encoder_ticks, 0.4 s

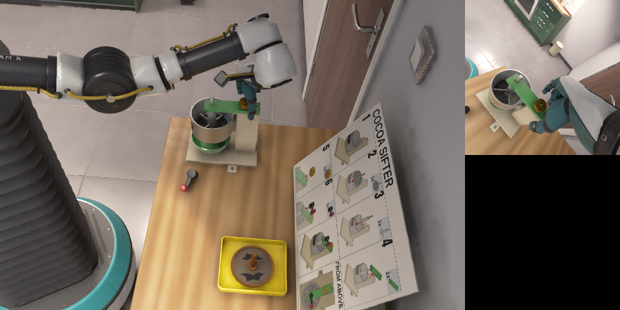R joints 66 12 39 43 -101 -81, 624 -251 183, 0 0 -100, 18 98 0, 48, tips 15 4 125, 15 89 125, 6 44 74, -10 40 66, -21 39 60. Torso joints 404. Base. Camera 244 -880 924, 30 53 -79, 90 -44 4
2801,2185,2487,2536,898,1128,48,15,4,125,15,89,125,6,44,74,-10,40,66,-21,39,60,404,0,0,2048

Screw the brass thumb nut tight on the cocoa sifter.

2798,2186,2493,2537,896,1131,44,15,9,125,15,83,125,6,43,74,-10,40,66,-21,39,60,404,0,0,2048
